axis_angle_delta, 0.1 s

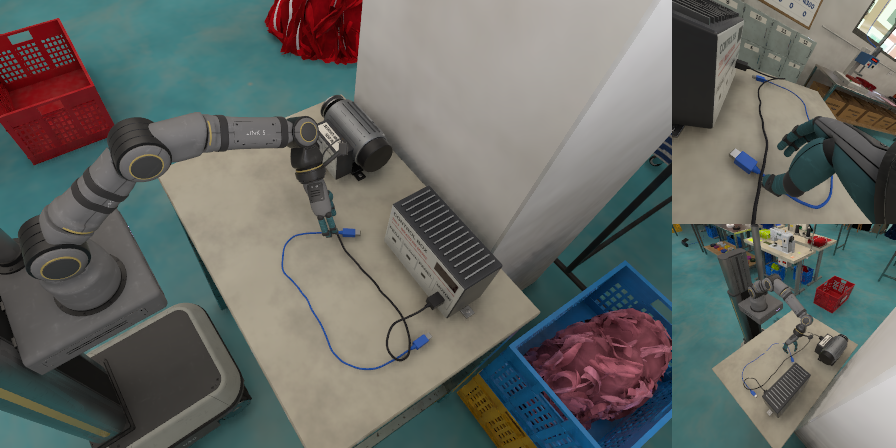R 568 -182 56, 27 -18 -95, -55 -83 0, 37, tips 12 15 104, 18 64 105, 3 64 105. Base. Camera 227 -634 925, 33 43 -84, 82 -57 3

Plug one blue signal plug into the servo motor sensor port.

position: 0.4 -0.3 -0.1; rotation: 0.00 0.06 1.00 1.0; gripper: 3.6; thumb: 0.0 0.1 0.0; index: 0.0 0.0 -0.1; middle: 0.0 0.0 0.0
